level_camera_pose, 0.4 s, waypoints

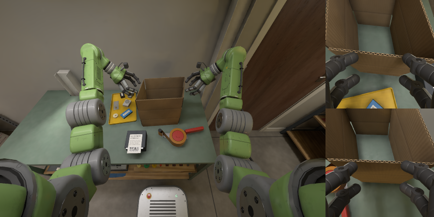R 157 474 526, -64 77 6, 10 0 100, 61, tips 19 -39 147, 18 38 147, -18 38 147, -18 -38 147. L -161 474 518, 64 77 -5, -8 0 -100, 61, tips 19 39 146, 18 -38 146, -18 -38 147, -18 39 147. Base. Head 0 52. Camera 1617, 0 79 61, 100 0 0
R539619381436577506510500600061t500500500i500500500m500500500r500500500 L460618379564577495492500400061t500500500i500500500m500500500r500500500 B500500500 E500500

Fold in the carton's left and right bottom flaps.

R531619383437577511517500599085t500488500i500512500m500512500r500488500 L468618378563577490485500401084t500511500i500488500m500488500r500512500 E499500
